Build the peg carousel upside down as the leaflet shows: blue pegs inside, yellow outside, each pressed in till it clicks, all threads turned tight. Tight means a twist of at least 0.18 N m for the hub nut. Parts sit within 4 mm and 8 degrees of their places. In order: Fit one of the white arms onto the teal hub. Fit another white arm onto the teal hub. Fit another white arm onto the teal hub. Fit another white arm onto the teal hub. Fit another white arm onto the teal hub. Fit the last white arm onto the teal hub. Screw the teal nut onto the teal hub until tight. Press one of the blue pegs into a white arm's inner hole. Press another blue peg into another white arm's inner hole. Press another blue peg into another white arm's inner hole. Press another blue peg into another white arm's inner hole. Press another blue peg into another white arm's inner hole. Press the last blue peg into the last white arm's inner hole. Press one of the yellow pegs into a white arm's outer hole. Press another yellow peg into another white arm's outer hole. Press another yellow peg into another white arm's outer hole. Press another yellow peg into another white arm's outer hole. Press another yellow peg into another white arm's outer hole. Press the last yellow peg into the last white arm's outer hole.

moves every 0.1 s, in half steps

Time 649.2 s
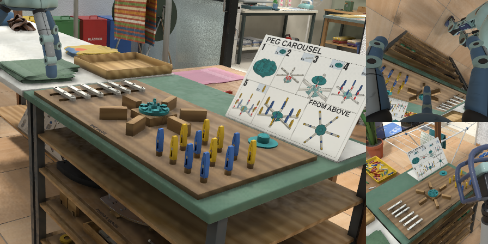C519 R439552451499600501434499575142t500418647i571541647m429541647e369458493

hold
B504502499
B513508498
B526516497
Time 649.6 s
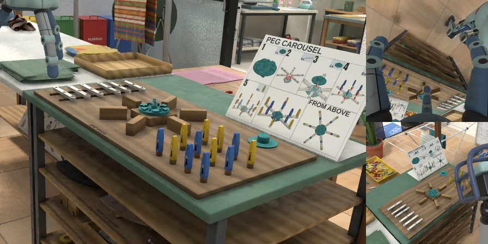C519 R440552454499600501435499576142t500418647i571541647m429541647e370458496

B538523495
B546527494
B550529493
B549529493
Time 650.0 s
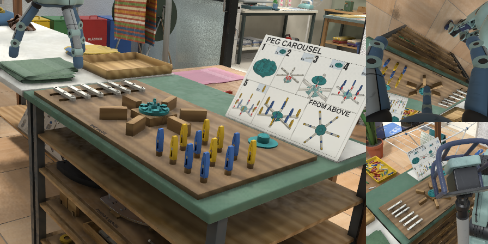C519 R447552475499600501436499577142t500418647i571541647m429541647e377458516

B545526494
B537522495
B526515497
B512507498
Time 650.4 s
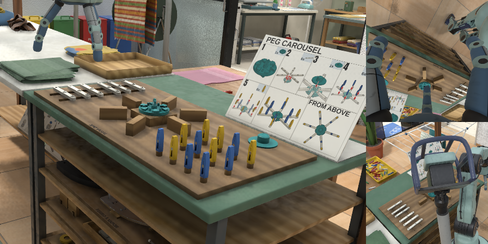C519 R452552491499600500437499578142t500418647i571541647m429541647e383458533

hold
hold
hold
hold
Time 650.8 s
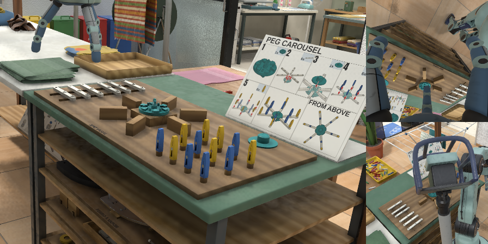C519 R452552489499600501437499578142t500418647i571541647m429541647e383458534

hold
hold
hold
R493508522t500508500i493496500m507496500
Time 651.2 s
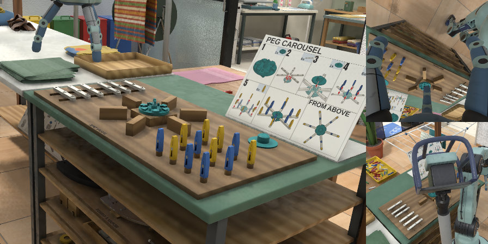C519 R452552490499600501437499578142t500418647i570541647m430541647e383458534

R487516548500502500500t500512500i490494500m510494500
R478524575500510500500t500511500i490495500m510495500
R473532595500518500500t500508499i491495499m509495499
R469536607500526500500t500506500i491495500m509495500
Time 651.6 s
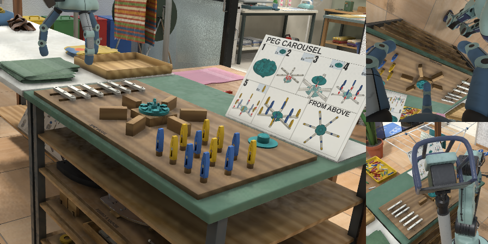C519 R447558507499600500445500583117t500433647i557533647m443533647e377457540

R467540615502534500500t500505500i491494500m509494500
R465540617502540500500t500506500i490494500m510494500
R465540617502542500500t500507500i490494500m510494500
R467540617502544498500t500508500i490494500m510494500
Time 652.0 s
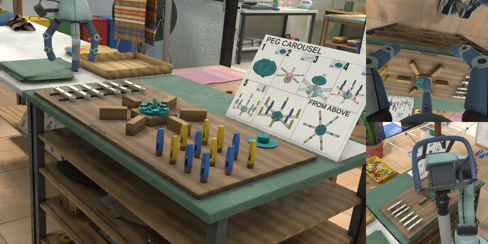C519 R439567533499600499472501596093t500441647i545526647m455526647e369455545

R469540615504546498500t500508500i490494500m510494500
R467540617504550500500t500508500i490494500m510494500
R467540619504550500500t500508500i489494500m511494500
R467540617504550500500t500508500i489494500m511494500
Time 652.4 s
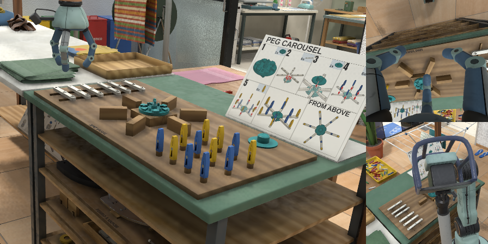C519 R432576558500600499508501600068t500451647i533519647m467519647e367455545

R467540617504550500500t500512500i489494500m511494500
R467540619504550502500t500512500i494497500m506497500
R467540619504548502500t500512500i495497500m505497500
R467540621504548500500t500512500i496498500m504498500
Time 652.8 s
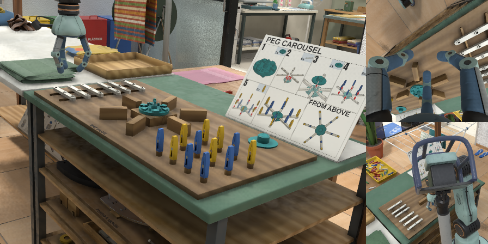C519 R425584583500600499544501590045t500465647i525514647m475514647e374457551

R467540619504546500500t500503499i495497498m505497498
R467540617504542500500t500513496i482489492m518489492
R467544617504540502500t500504499i496498499m504498499
R469554605502534502500t500512497i488493495m512493495
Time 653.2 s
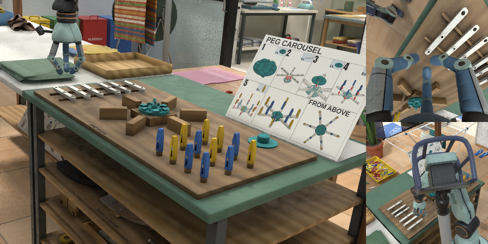C519 R418594608500600499569501572022t500475645i514508643m486508643e382462564

R476564587502528500500t500499502i509505504m491505504
R484560558504518500500
R493550532504510500500
R500528514t500498501
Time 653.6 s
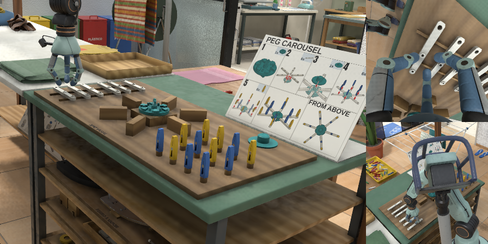C519 R415605619500600499577500563033t500475646i521512647m479512647e388469578

hold
R500502500
hold
hold
hold
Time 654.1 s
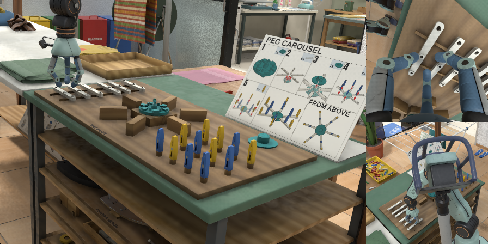C519 R415606619500600500577500564035t500474647i522512647m478512647e388470578

R500516494
R500530490500502500500t500501500i499500500m501500500
R502536494t500504499i495497498m505497498
R502532498t500505500i496498500m504498500
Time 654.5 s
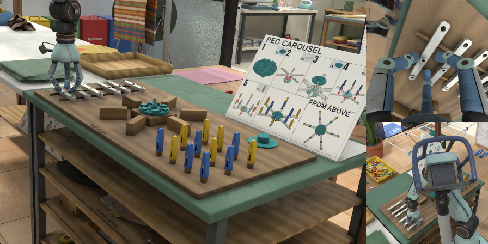C519 R415611618500600500578500563032t500476646i521512646m479512646e391472581

R500520500t500505500i496498500m504498500
Rt500504501i497498501m503498501
Rt500505500i496498500m504498500
Rt500500499i498499500m504497500
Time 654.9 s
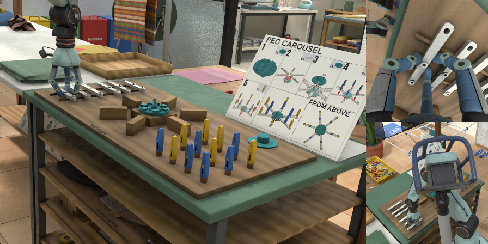C519 R415614618500600500578500563023t500480647i517510647m483510647e392474583

Ri501500500m505497500
Rm503498500
Rt500507498i494496497m504497497
Rt500512496i489493494m508494494
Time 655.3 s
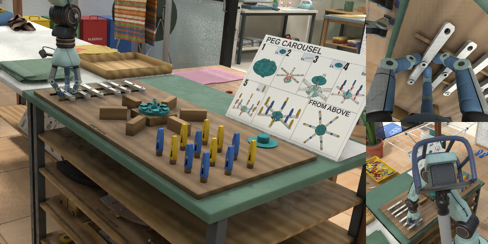C519 R415614618500600500578500563021t500480646i516510647m487509647e392474583

Rt500514495i486491493m511492493
Ri491492495m509492494
Rt500512495i493493496m507492495
hold
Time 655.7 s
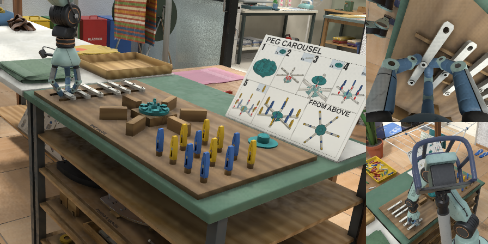C519 R415614618500600500578500563011t500481647i507508643m493508643e392474583

Rm505493496
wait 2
R500496500
R500476500
R500452500500504500500
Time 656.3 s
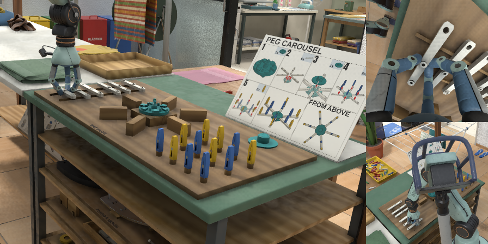C519 R415611618500600500578500563011t500481647i507508643m493508643e391473581

R506430496500522500500
R514420494500544500500
R528434489502564500500
R542458483502576500500
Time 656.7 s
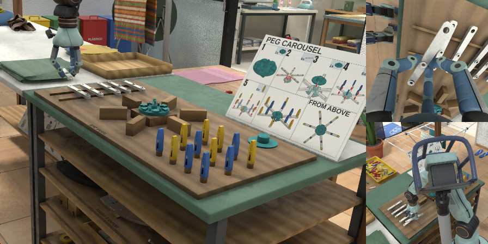C519 R418596616501600501593499537011t500481647i507508643m493508643e385465571

R553478479502580500500
R555490479502580500500
R553494479504580500500
R549496481504580498500
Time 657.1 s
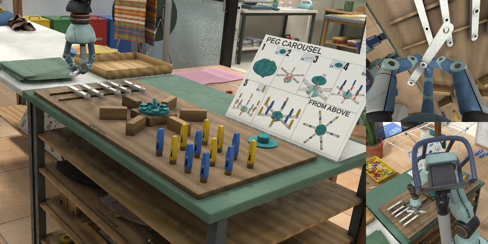C519 R430593612502600502597499477011t500481647i507508643m493508643e388465568

R549496481504582498500
R549498481504582500500
R549496481504580500500
R547496481504580500500
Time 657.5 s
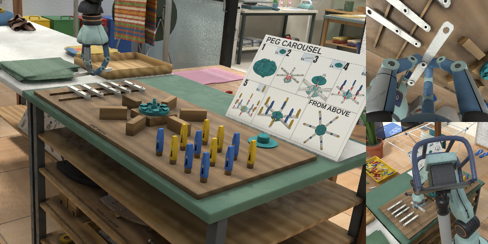C519 R440592608504600503566500425011t500481647i507508643m493508643e391466567

R547496481506582500500
R547496481506582500500
R549496481506580502500
R551496481506580502500
